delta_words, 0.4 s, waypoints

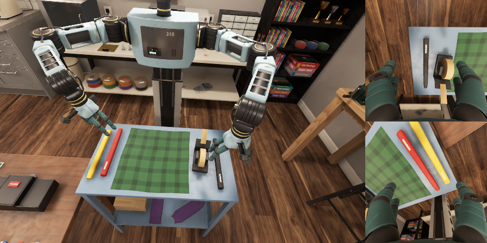R -315 537 470, 22 97 7, -81 15 56, 112, tips 19 -66 131, 19 66 131, -19 66 131, -19 -66 131. L 204 520 330, 0 100 0, -100 0 3, 112, tips 19 66 131, 19 -66 131, -19 -66 131, -19 66 131. Base. Camera 696, 4 73 69, 100 -6 0

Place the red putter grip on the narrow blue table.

R right 21 up 14 near 24 tipnear 7 ccw 31 tipleft 11t500500500i500500500r500500500 L right 0 B500500500
